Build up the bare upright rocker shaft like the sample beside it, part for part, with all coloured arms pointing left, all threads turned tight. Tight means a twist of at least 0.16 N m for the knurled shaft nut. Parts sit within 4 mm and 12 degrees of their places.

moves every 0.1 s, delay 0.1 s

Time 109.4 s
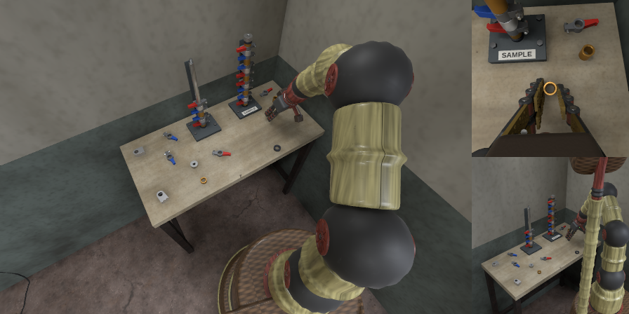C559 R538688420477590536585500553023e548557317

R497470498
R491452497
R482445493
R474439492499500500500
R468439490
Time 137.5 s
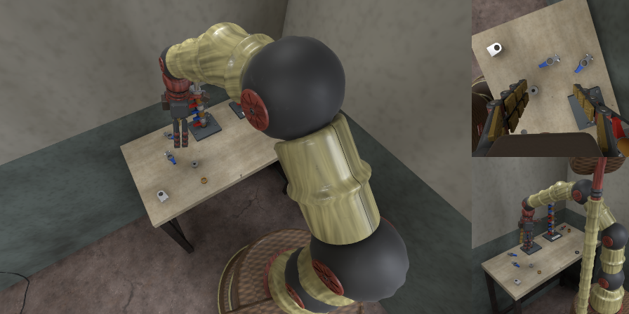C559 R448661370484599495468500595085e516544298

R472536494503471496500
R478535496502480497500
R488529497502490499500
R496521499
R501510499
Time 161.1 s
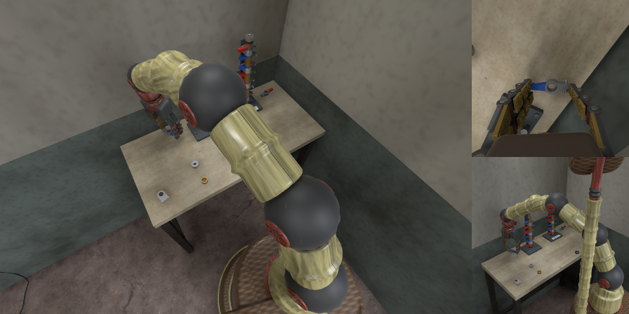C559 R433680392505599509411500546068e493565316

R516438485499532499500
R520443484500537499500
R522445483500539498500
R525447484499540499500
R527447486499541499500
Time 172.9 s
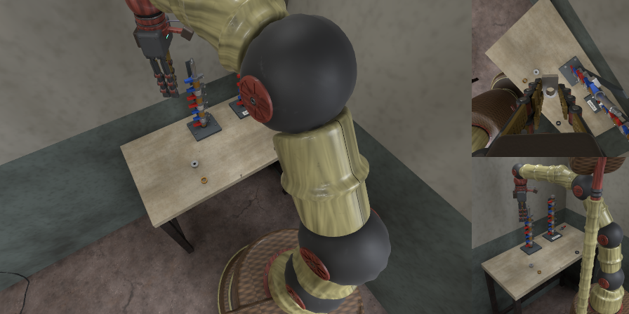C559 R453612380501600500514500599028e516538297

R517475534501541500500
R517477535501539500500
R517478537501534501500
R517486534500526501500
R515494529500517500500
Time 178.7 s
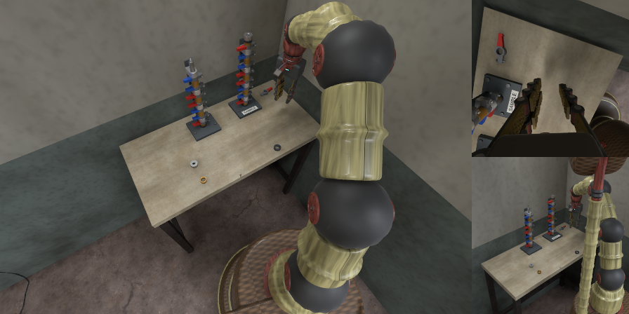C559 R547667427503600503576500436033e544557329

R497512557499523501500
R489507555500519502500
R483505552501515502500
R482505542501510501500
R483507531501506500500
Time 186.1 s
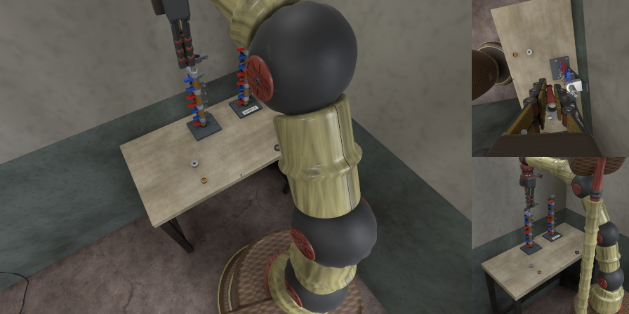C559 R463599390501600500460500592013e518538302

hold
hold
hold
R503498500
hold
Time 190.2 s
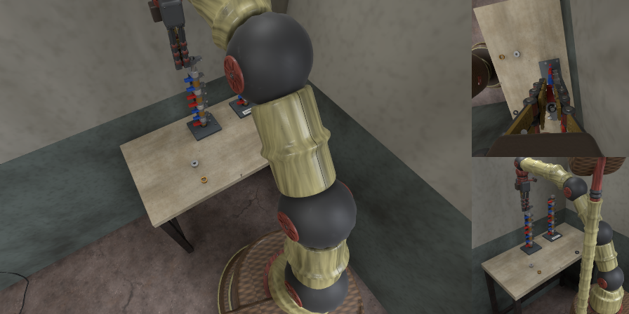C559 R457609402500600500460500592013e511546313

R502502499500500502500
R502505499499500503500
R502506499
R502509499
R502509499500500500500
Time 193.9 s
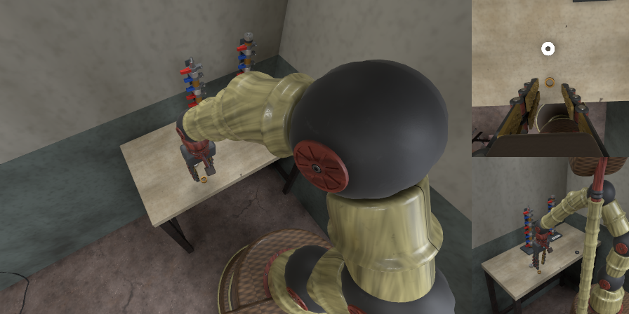C559 R471677342495599509585500553042e526537279

hold
hold
hold
hold
R501499500
hold
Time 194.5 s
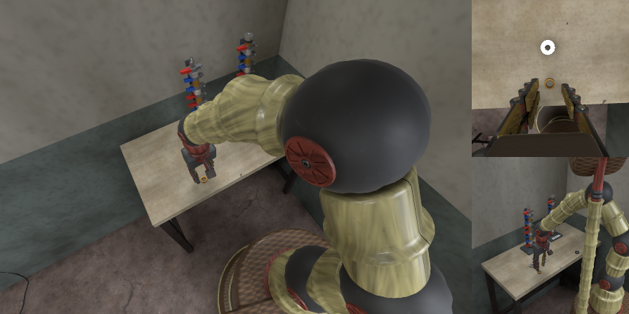C559 R471679342495599509585500553042e525538280

R501499501
hold
hold
hold
R500505498
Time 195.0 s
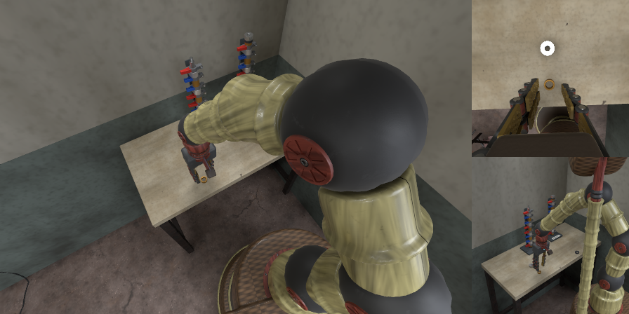C559 R471679343495599508585500553042e525538281

R499512497
R500518498
R500518499
R501514499
R501509499500500500471
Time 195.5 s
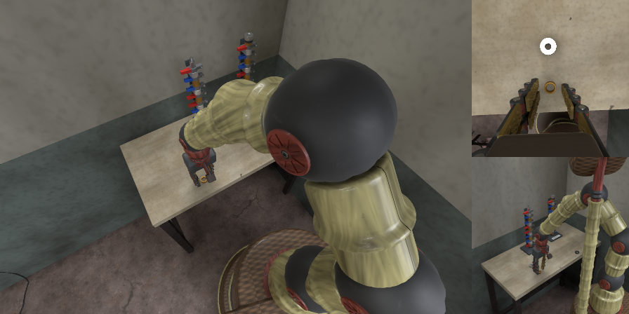C559 R470687342495600508585500553042e522541284

R501503499
R501501499
hold
hold
hold
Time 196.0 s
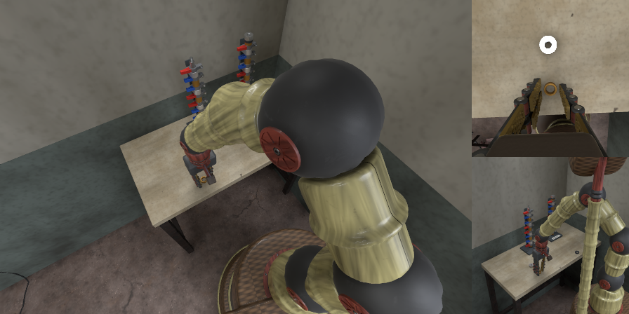C559 R470689342495600508585500553029e520542285

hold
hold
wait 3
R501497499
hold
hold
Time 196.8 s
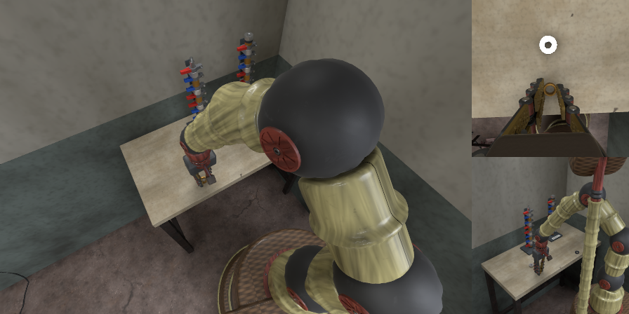C559 R470689342495600508585500553022e520542285

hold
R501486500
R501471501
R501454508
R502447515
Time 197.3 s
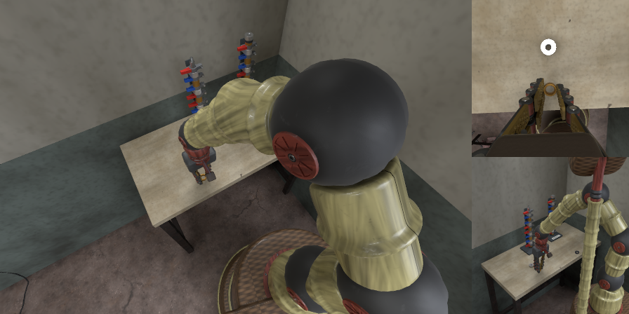C559 R470682342495599509585500553023e523540283

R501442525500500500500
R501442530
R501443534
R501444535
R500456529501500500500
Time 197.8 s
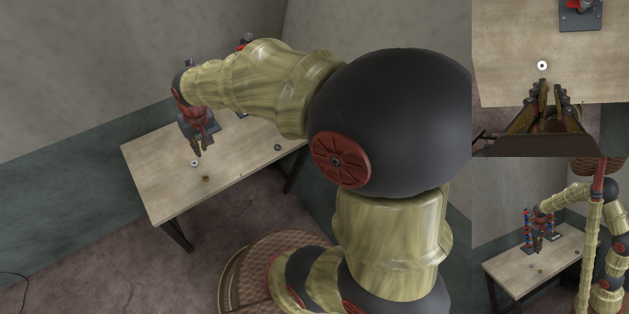C559 R470654356494599509585500553013e529534278

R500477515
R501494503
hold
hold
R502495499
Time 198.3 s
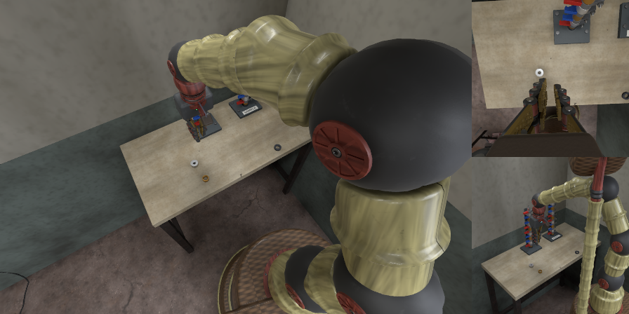C559 R470646361494599509585500553013e530533279

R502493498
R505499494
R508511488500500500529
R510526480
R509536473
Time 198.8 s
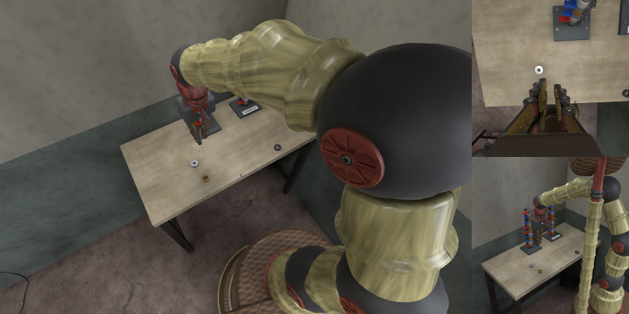C559 R472648358494599509585500553013e531533277

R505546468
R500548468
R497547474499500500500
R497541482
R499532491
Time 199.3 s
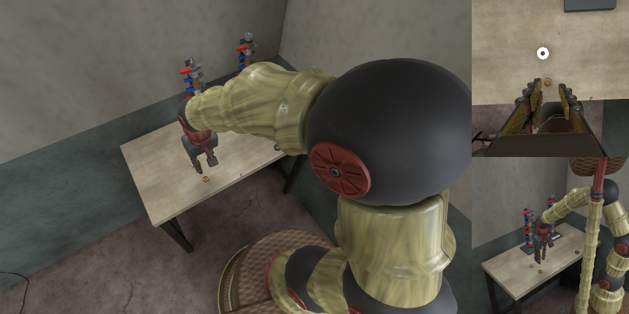C559 R472671345495599509585500553036e529535277

R500522496
R501510499
R501502499
hold
hold
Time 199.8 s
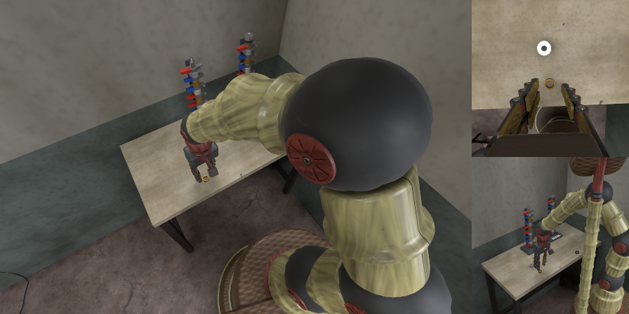C559 R472679343495599509585500553042e525538281

hold
R500505499
R500512499
R501519499
R501518500
R501514499
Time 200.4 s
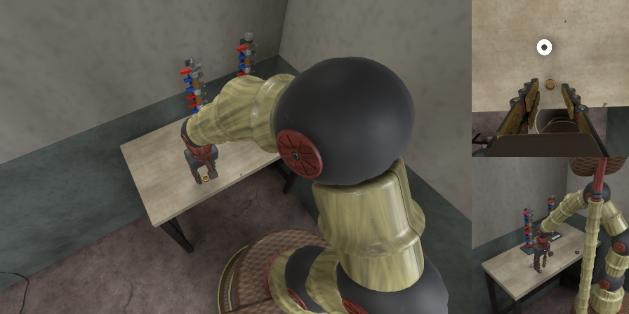C559 R472684343495600508585500553042e523540283

R501508499500500500471
R501503499
R501500500
R501499500
hold
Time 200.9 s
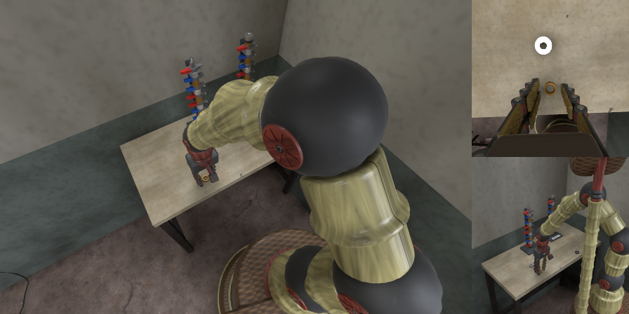C559 R472689343495600508585500553036e521541286

hold
hold
R501485499
R501470500
R500453506
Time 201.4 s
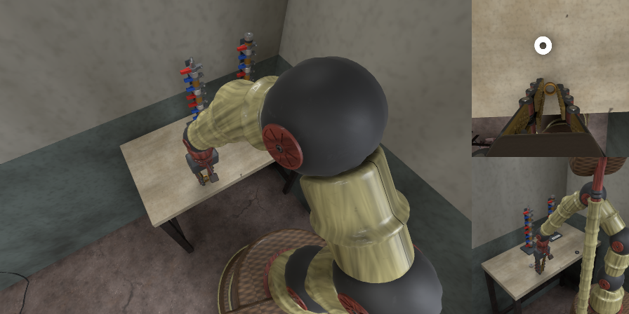C559 R472688343495600508585500553022e521541285

R501445512
R499440522
R499441529
R498443534
R498444536
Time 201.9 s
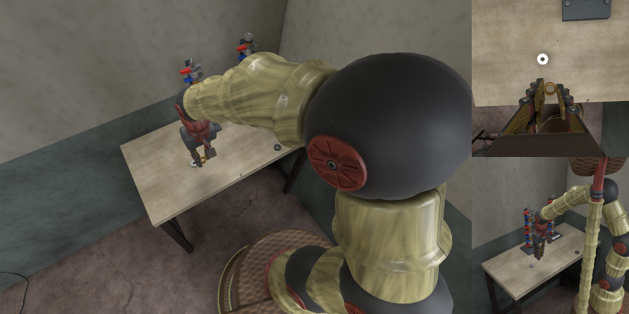C559 R471662351495599508585500553022e529535278

R498445538
R498446539
R497448540
R496449541
R496450542
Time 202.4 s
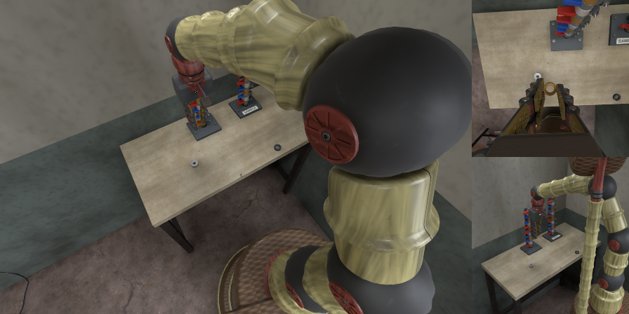C559 R469635370495600508585500553022e528533282

R497450542
R497451543
R496452544
R496457542
R496463539
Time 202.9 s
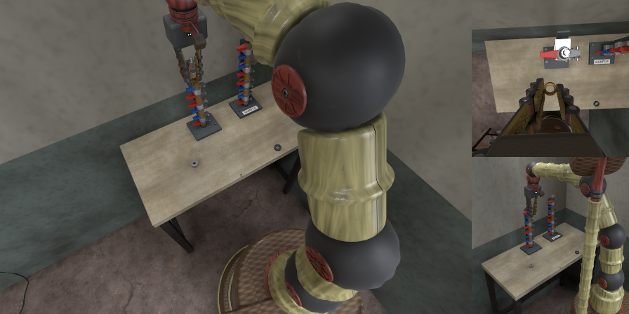C559 R467611391495600508585500553022e523535296

R497474531
R498484524
R499497514
R500505507
R501506501
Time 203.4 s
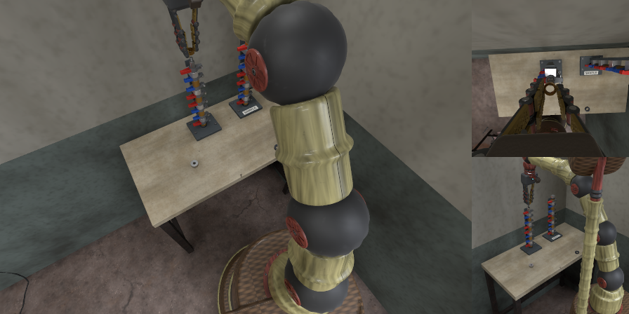C559 R465599405495600508585500552022e517541308

hold
hold
hold
R501499500
hold
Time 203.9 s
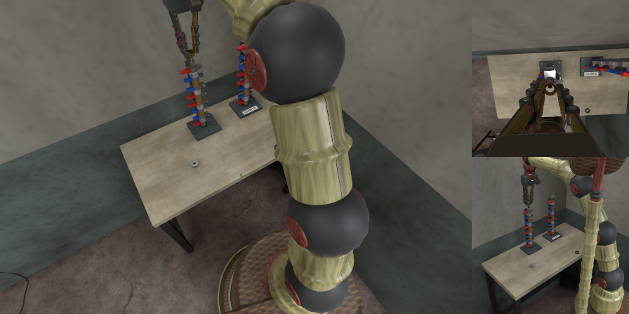C559 R464601406495600508585500552022e517541308

R501499499500499501500
R502503499
R502508499
R501511499
R501510499
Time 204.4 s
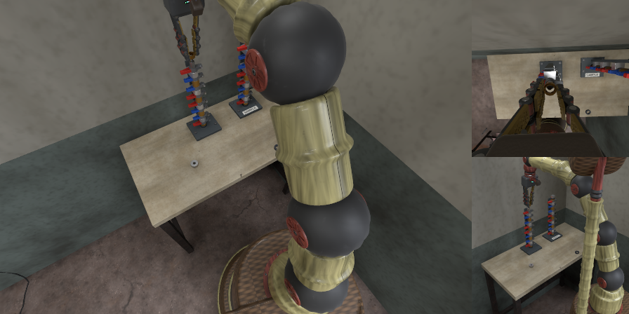C559 R464604406494600508585500553022e518541308

R501509499
R502508499
R502505499
hold
hold
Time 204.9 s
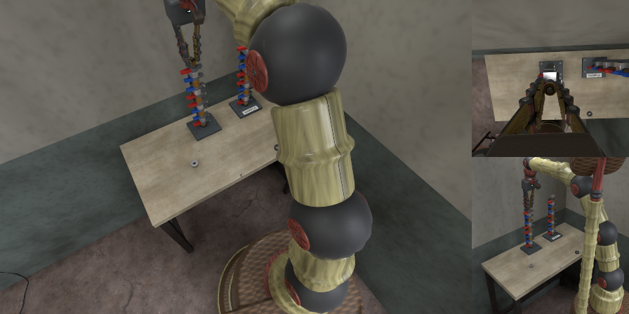C559 R464609406494600508585501553022e518541308

hold
R501501499
R501505499
R501506499
R501504499500500500512
hold
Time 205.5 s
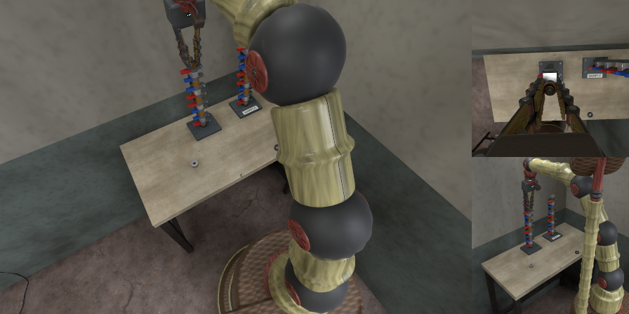C559 R464611406494600508585500553022e518542308

R502500499
hold
hold
hold
hold
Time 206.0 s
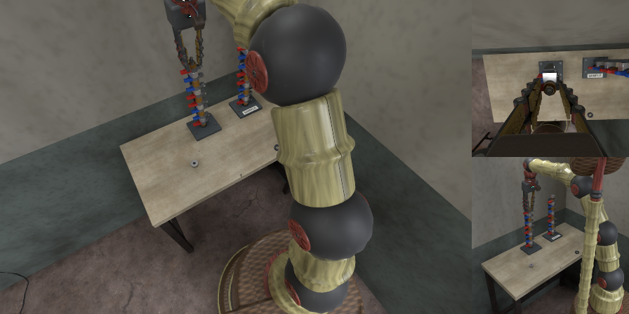C559 R464611406494600508585500553034e518542308

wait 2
R506489491
R512481482500500500512
R519477473
R524485470
R530502470
R537518472499500499500
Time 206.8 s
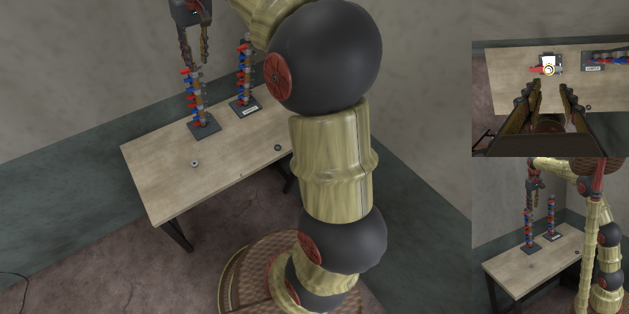C559 R471605397494599509585500553037e523536299

R542533474498500499500
R544540477498500498500
R545546481497501498500
R545548484
R545548487498500499500
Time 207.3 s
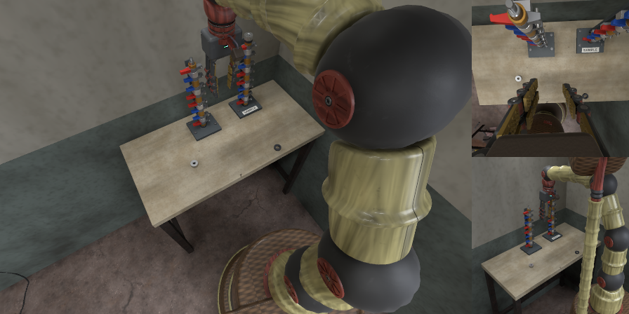C559 R490622386496600506585500553046e532532287

R546547488498500499500
R547546490498500498500
R549546492
R550545494499500498500
R551544495499500498500
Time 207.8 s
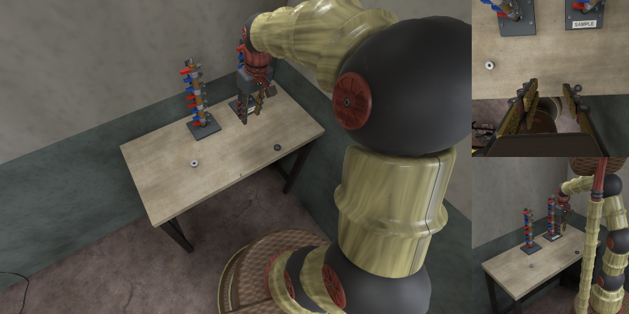C559 R513647381498600503585501553046e537534287

R551544497499500498500
R550543498499500499500
R543541500499500499500
R533539500
R518532500
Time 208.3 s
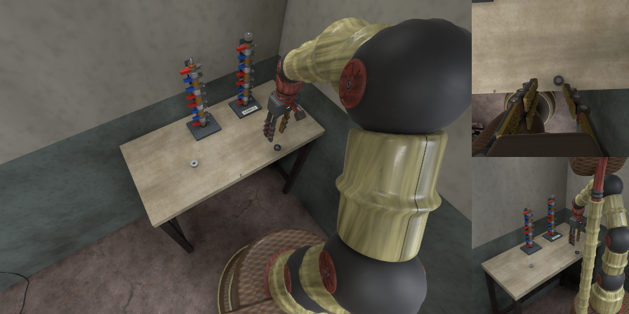C559 R537669380498600500585501553046e542539296

R507524500
R501512500
hold
hold
hold
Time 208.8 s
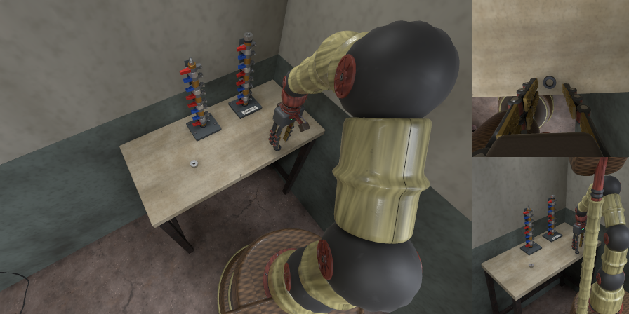C559 R542680380499600500585501553046e543542302

hold
R500499500
R499499500
hold
hold
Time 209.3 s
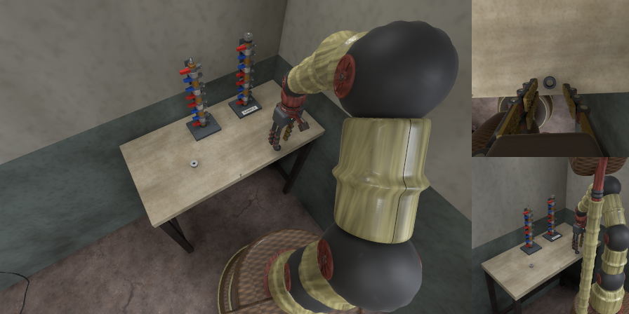C559 R541680380499600500585500553046e543542302

hold
R500505499
R499512499
R499518499
R500518500
R501514499
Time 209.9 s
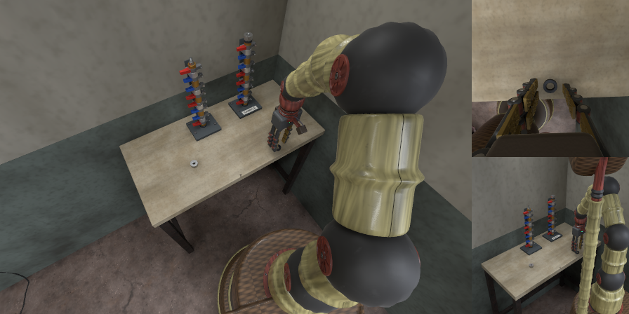C559 R541685380499600500585500553046e543544304

R501509499500500499471
R500503499
R500501499
hold
hold
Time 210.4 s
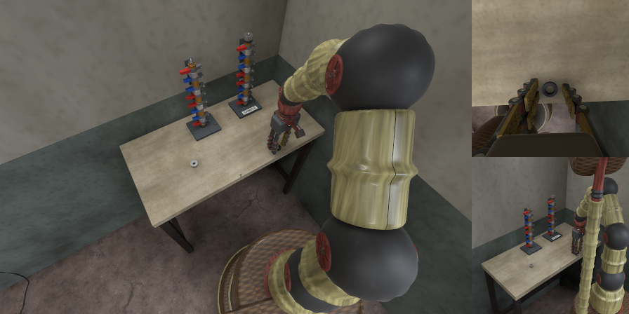C559 R541689380500600500585500553041e542546307

R500499499
hold
hold
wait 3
R500499498
hold
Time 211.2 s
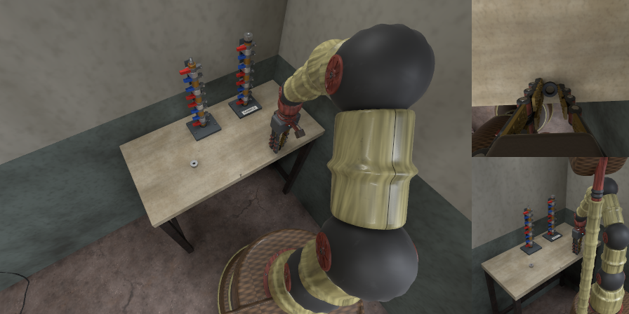C559 R541689380500600500585500553027e542546307

hold
hold
R500487500
R498474500
R491460501
R483455500500500501500
